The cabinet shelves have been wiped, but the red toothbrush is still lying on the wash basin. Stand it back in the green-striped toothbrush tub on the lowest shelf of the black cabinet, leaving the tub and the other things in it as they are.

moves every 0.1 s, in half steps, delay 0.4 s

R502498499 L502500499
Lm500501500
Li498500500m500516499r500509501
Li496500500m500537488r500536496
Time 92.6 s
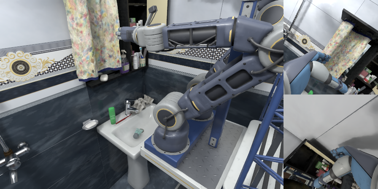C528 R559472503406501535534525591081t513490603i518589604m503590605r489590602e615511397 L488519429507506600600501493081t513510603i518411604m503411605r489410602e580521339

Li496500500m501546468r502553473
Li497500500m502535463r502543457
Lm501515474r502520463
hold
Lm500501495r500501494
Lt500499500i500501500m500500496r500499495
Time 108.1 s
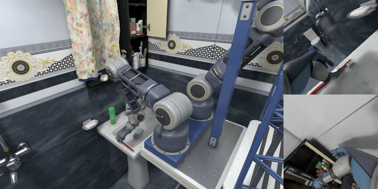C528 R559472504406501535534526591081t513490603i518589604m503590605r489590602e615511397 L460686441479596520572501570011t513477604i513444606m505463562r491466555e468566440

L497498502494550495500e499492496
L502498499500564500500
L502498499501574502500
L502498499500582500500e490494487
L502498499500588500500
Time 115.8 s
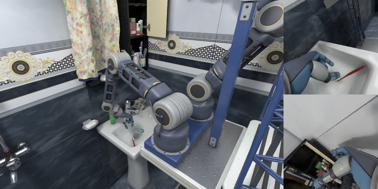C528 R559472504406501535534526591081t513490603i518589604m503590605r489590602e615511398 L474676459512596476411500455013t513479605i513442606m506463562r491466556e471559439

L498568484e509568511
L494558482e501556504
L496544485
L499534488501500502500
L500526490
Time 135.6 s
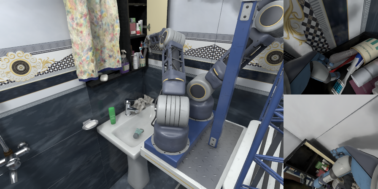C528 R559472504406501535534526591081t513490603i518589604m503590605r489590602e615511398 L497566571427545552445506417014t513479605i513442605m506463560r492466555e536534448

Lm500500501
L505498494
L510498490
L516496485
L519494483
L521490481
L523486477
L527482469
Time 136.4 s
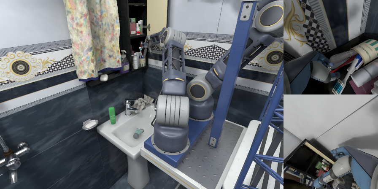C528 R559472504406501535534526591081t513490603i518589604m503590605r489590602e615511398 L498566570427544552445506417014t513479605i513442605m506463562r492466555e536533447

L531478458
L534480449
L535486437
L533490429
L532494424
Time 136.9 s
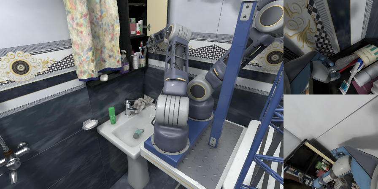C528 R559472504406501535534526591081t513490603i518589604m503590605r489590602e615511398 L504563564427544552445506417014t513479605i513442605m506463562r492466555e541528442

L527496434
L519496453
L512496473
L506498488
hold
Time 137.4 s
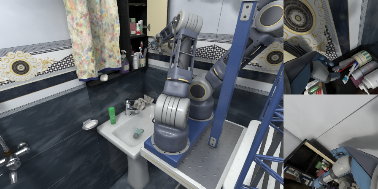C528 R559472504406501535534526591081t513490603i518589604m503590605r489590602e615511398 L513560549427544552444506417014t513479605i513442605m506463562r492466555e546515427

hold
hold
hold
hold
hold
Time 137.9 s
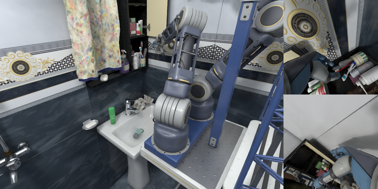C528 R559472504406501535534526591081t513490603i518589604m503590605r489590602e615511398 L515560543427544552445506417014t513479605i513442605m506463562r492466555e548512422

hold
hold
hold
hold
hold
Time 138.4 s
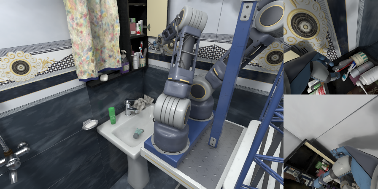C528 R559472504406501535534526591081t513490603i518589604m503590605r489590602e615511398 L515560543427545552445506417014t513479605i513442605m506463562r492466555e548512422

done
